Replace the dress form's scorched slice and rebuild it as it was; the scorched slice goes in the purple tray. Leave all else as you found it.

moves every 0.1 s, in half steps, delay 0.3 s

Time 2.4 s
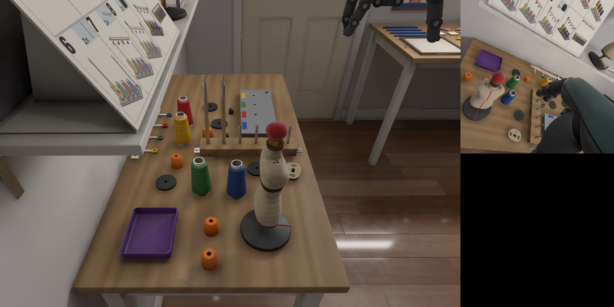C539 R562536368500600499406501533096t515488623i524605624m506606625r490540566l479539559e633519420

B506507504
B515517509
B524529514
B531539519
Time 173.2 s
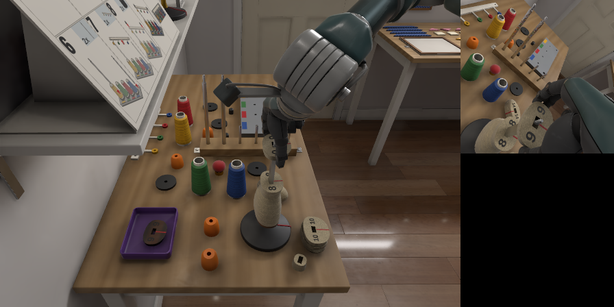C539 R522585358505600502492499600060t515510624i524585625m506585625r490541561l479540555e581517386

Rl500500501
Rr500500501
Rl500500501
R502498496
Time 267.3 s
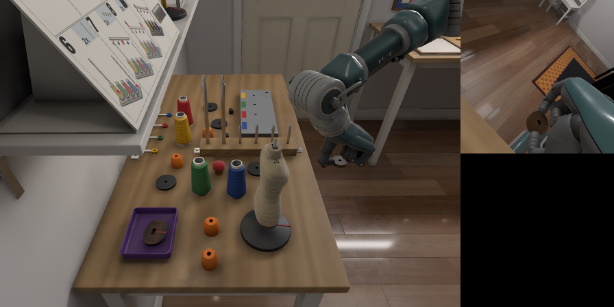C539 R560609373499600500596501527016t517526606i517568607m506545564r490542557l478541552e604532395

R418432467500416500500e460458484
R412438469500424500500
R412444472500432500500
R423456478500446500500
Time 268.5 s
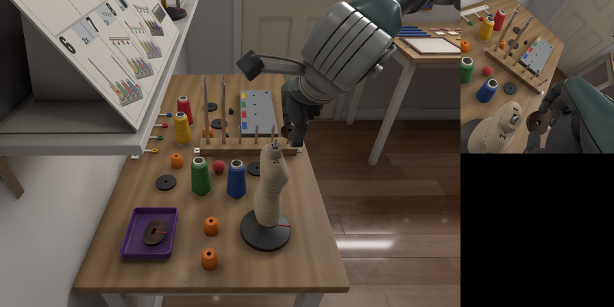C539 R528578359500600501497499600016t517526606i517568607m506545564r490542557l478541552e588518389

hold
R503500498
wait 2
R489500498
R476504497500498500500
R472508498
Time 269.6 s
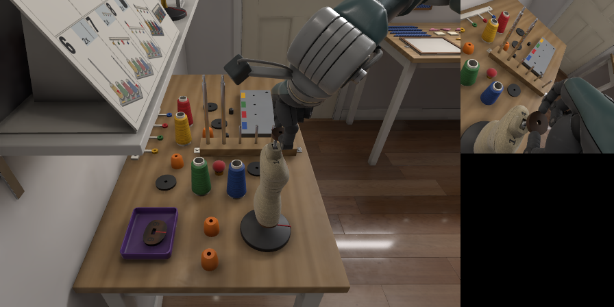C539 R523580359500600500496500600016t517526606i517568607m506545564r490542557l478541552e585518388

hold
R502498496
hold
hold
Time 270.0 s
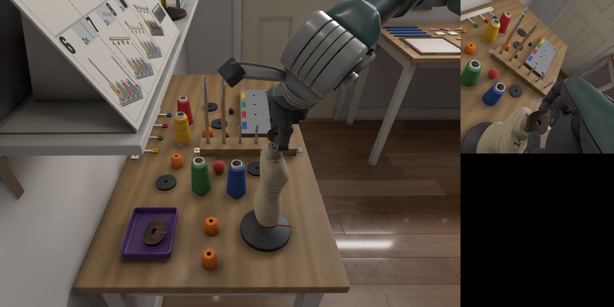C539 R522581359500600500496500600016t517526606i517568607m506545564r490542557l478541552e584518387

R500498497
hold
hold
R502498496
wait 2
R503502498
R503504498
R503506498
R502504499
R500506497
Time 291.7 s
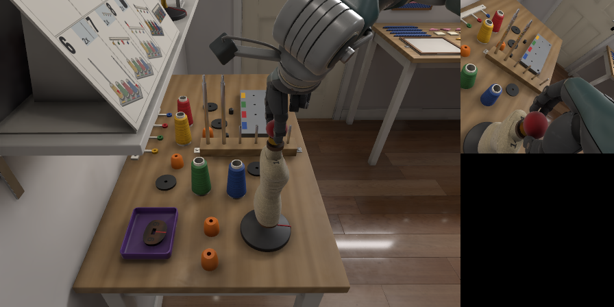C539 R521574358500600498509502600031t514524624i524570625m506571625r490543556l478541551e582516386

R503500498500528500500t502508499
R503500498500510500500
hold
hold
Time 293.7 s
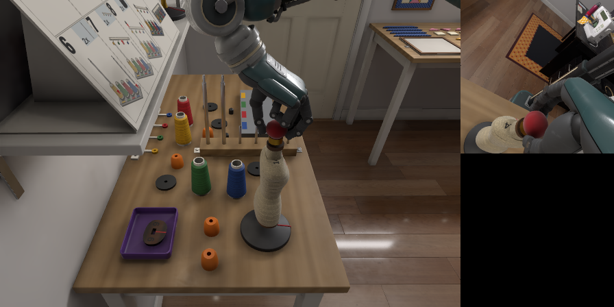C539 R521574358498600500599502484031t515525624i524570625m506571625r490543556l478541551e572511379

hold
hold
hold
R503500498
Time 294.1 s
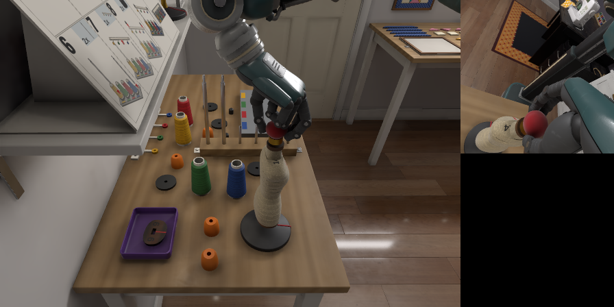C539 R521574359499600501596501471031t515525624i524571625m506571625r490543556l478541551e573513380

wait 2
Rt501505499m500496499
Rt500502500i500499500m500499500
Rt500499500i500501500m500501500
Rt500499500i500502500m500502500
Rt500498500i500502500m500502500
Rt500498500i500503500m500503500
Rt500494500i500504500m500504500r500499501l500499501
Ri500503500m500503500r500499502l501498503
Rr500500505l500498505
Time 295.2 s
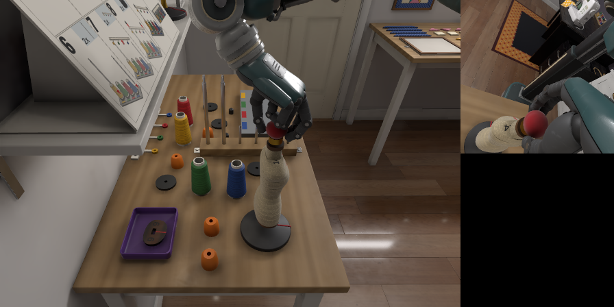C539 R521575359499600500596502471035t515523624i524573625m506573625r490543556l478541551e573513380

Rr500499504
Rr500499507l500500502
Rl500501503
R503498498501494502500r500499504
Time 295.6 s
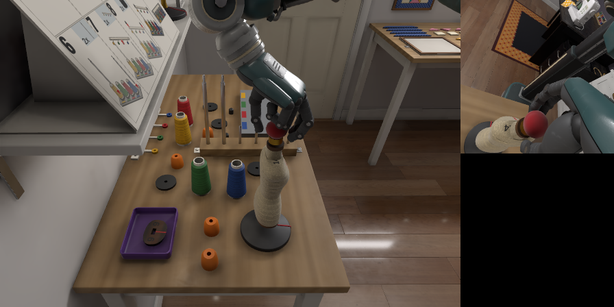C539 R521575359499600500596502471043t515518624i524576625m506576625r490542559l478539554e573513380

R502498496501464504500r500500502
R504496495499430506500l501500501
R504496495500400507500e498486494
R505496497499384508500l500500501
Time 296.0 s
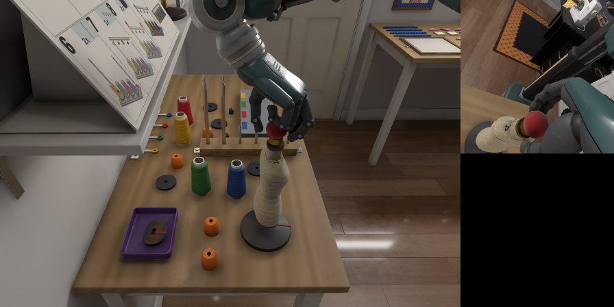C539 R521575359498600501597502475044t515517624i524576625m506576625r490540565l478540558e573513380

R505496497497378510500l500499501
R504498499495376506500e538496520
R503498500493376505500
R502498499493376505500
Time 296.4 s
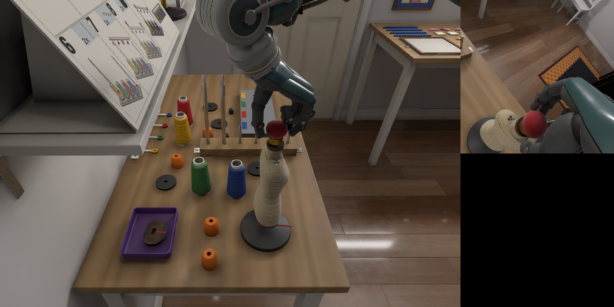C539 R521574358493600496589508544044t515517624i524576625m506576625r490541566l478540559e574511380

R502496499491376504500
R502496499490376500500e576526535
R500498500490378497500
R498498497492378496500
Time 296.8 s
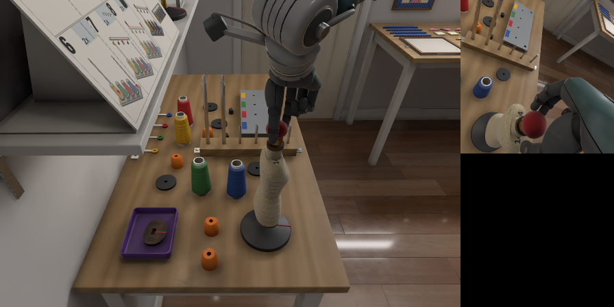C539 R522574358496599485524515596044t515517624i524576625m506576625r490541566l478539559e584511385

R498500497492376496500
R498500497494376495500e558530516
R498498497494378492500
R497498495496382491500
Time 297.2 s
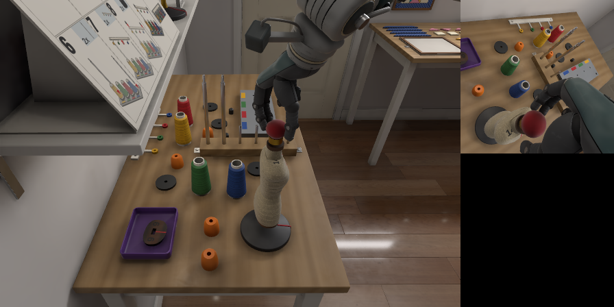C539 R522574359513598482443522579044t515517624i524576625m506576625r490541566l478539559e599517392

R497500495499394491500
R499500496501410494500
R502498496500442497500
hold
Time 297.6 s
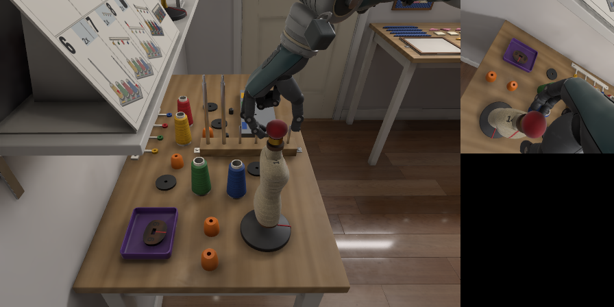C539 R522574359529596497405529510044t515517624i524576625m506576625r490541566l478539559e606522394

hold
R502498496500500500500
hold
Rt500502500i500498500m500498500
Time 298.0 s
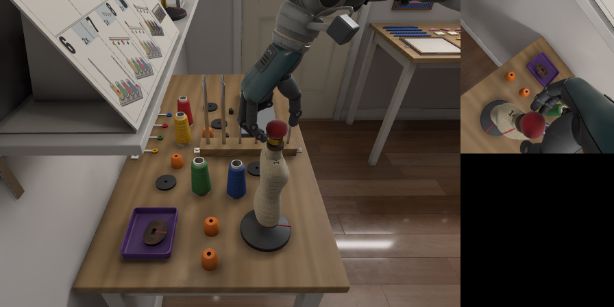C539 R521573359530595507407530477044t515517624i524576625m506576625r490541566l478539559e605523394

R502500499t500505500i500496500m500495500
Ri500496500
Rt500505500i500496500m500495500
Rt500504500i500496500m500495500
Rt500504500i500501500m500495500
Rt500503499i499499500m500499499
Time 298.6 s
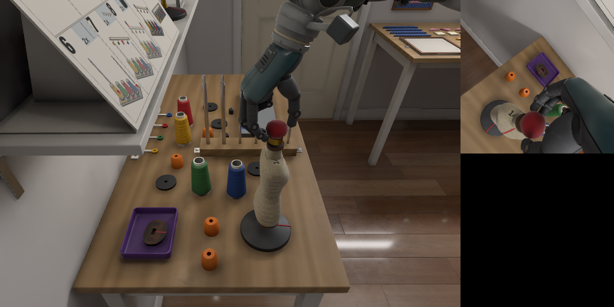C539 R521573359530595507407530477037t515521624i524573625m506572625r490541566l478539559e605523394

Rt500509498i499496499m500497498r500500498l501500499
Rt501513497i499493499m500494498r500500497l501500497
Rt501510498i500495499m500495498
Rt501510498i500495499m500494498r500500497l501500497
Rt501511498i499495499r500500497l501500498
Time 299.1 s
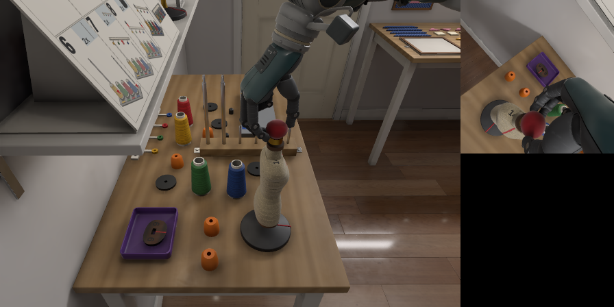C539 R521574359530595507407530477032t515524624i524572625m506570625r490541565l479539559e605523394

Rl500500498
Rr500500497l500500498
Rt501512497i500494499l500500498
Rm500494498r500501497l500501498
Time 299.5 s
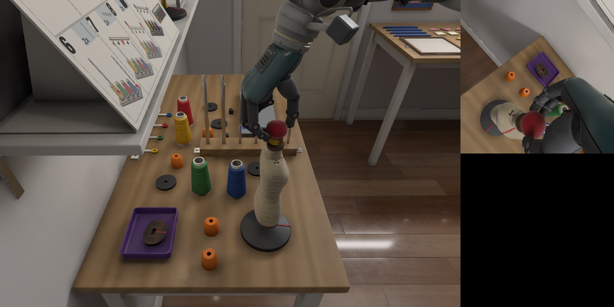C539 R521574359530595507407531477031t515524624i524571625m506570625r490540561l480539555e605523394

R502498496500504500500
R503500498500530500500t501513497i499494499l500501499
R502500499500560500500m499493498r499501498l500501499e504492499
R503500500501590502500t502514497i499494499
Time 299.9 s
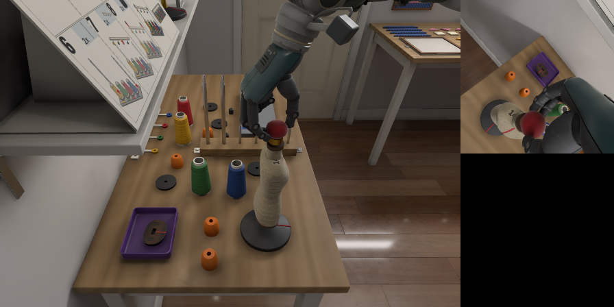C539 R521574359530595507407531478031t515524624i524571625m507570625r491541558l479540553e605523394

R503500500502608499500t502515497i499493499m499492498r499501499l500501499
R504500499500616500500r500502499
R504500499500618500500t503514497e475480493
R506500501501618502500
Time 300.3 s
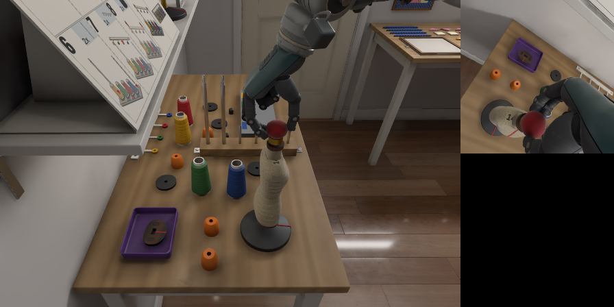C539 R522574359530595493407531522031t514524624i524571625m506570625r490542556l478541551e605521394

R506500498500618500500
R506500498500618500500e460476484
R505500497500618500500
R507500495502618499500
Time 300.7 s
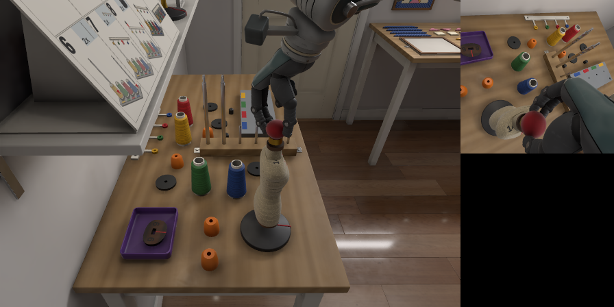C539 R522574359515595473453531583030t515524624i524570625m506569625r490543556l478541551e600518392

R507500495500618500500e461486483
R504500495500618500500e468486486
R504500495500618500500
R504500495499618498500
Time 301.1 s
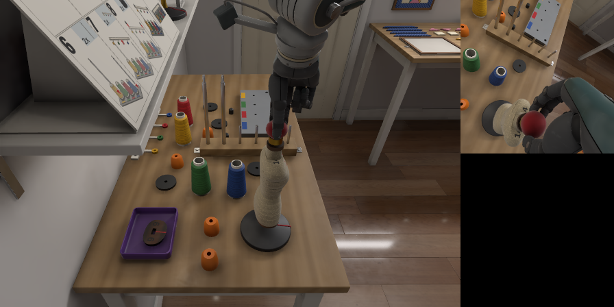C539 R522574358490595471529531591030t515524624i524570625m506569625r490543556l478541551e592514389

R503500493497618500500e485496493
R503500493498618501500
R500500493500618500500
R500500493500618500500
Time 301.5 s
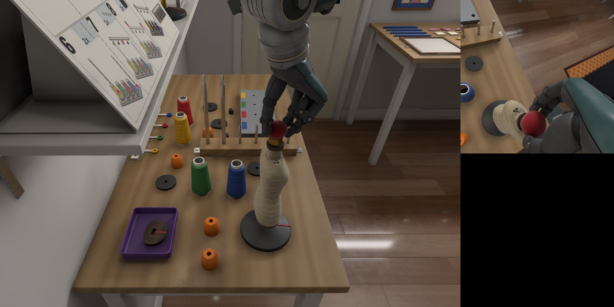C539 R522574358473595484581531549030t515524624i524570625m506569625r490543556l478541551e586512387

R498502494498620501500e515504507
R498502494497620502500
R498500497498618501500e526522516
R498500497498618501500
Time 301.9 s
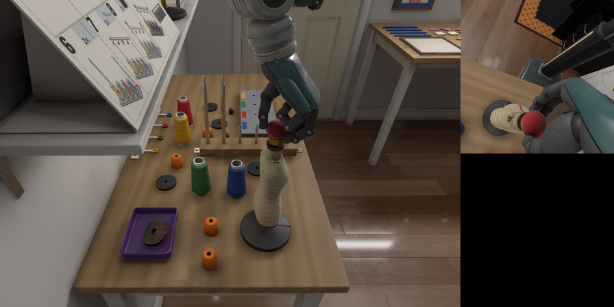C539 R521574358471595512588531465030t515525624i524570625m506569625r490543556l478541551e585512386

R498502497498618501500
R496500498500618503500
R497500500500618503500
R497500500500618503500
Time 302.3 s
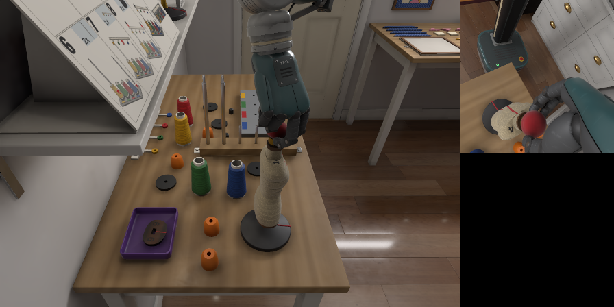C539 R521574358489595529534531411030t515525624i524570625m505569625r490543556l478541551e590515389

R498500501497616502500
R498500501498604501500
R499500498500588503500
R499500498500554503500
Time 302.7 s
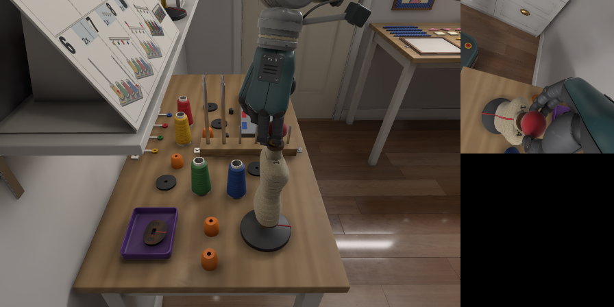C539 R521574359511595530467532411030t515525624i524570625m505569625r490543556l478541551e598517392

R500500497498522501500
R500500497500504500500t501514497i499493498m501494498
hold
hold
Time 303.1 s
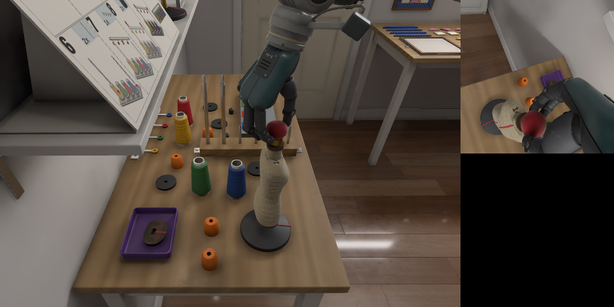C539 R521574359525595517421531447030t516525624i524570625m506569625r490543556l478541551e603519393

Rt500512498i499495499m500495499
Rt500505499i500498499m500498499
Rt500499500i500501500m500501500
Rt500499500i500501500
Rt500499500i500502500m500502500
Rt500498500i500503500m500503500
Rt500495500i500505500m500506500r500499501l500500501
Rt500495500r500498504l500500503
Rm500504500r500499503l500499503
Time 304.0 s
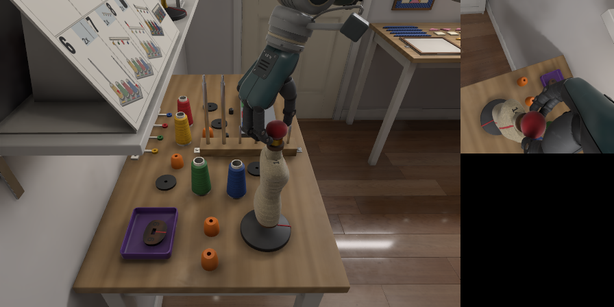C539 R521574359526595517421531447034t515522624i524572625m506570625r490543556l478541551e603519393

Rt500499500r500498506l501498505
Rr500499504l500499503
Rr500500504l500500503
R502498496500496500500r500500502l500500502
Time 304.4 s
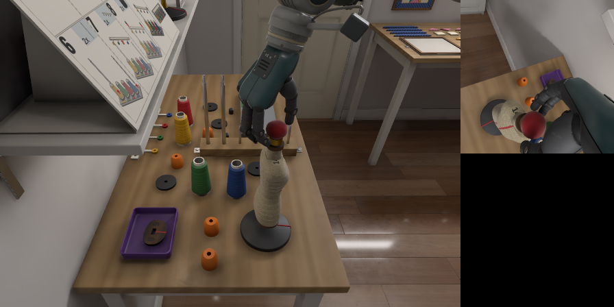C539 R521574359526595517421531447044t515517624i524576625m507576625r490542559l478541554e603519393

R502498496500470500500r500499503
R504500495500438500500r500500502
R504500495502410499500r500500502l501500501
R504500495502394499500r500500501
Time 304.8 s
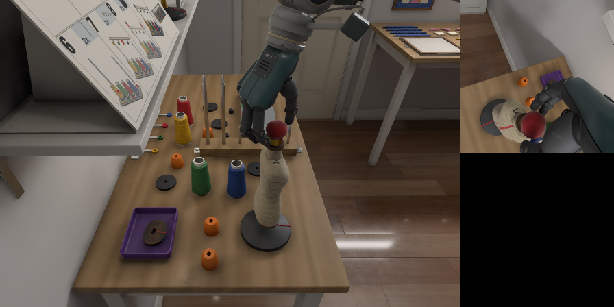C539 R521574359525595518422531445044t515517624i524576625m507577625r490541564l478540558e603519393

R505498494502386499500e460490489
R505498494500382500500l500499501e459490487
R507498495500382500500e459492487
R508500497499382498500e462496488
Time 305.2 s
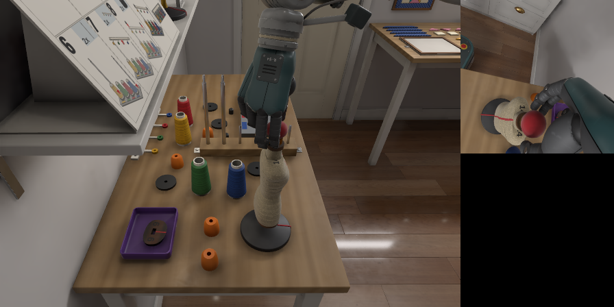C539 R521574359512595529462531413044t515517624i524576625m507577625r490541566l479540559e598519392

R506498498502384499500e464494487
R506498498502382499500
R504498499502382499500
R506500501500382497500
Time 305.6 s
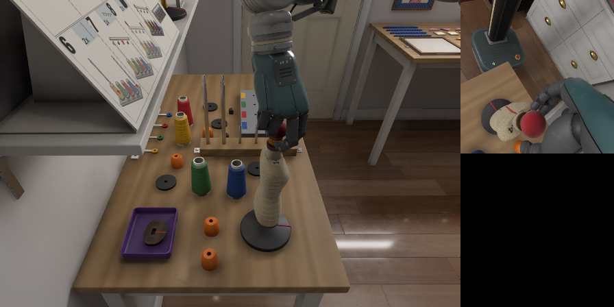C539 R521574358485595526547531417044t515517624i524576625m507577625r490540566l479539560e591517390

R504498502499384498500e492494496
R504498502500384500500
R503498500500382500500
R503498500502382499500
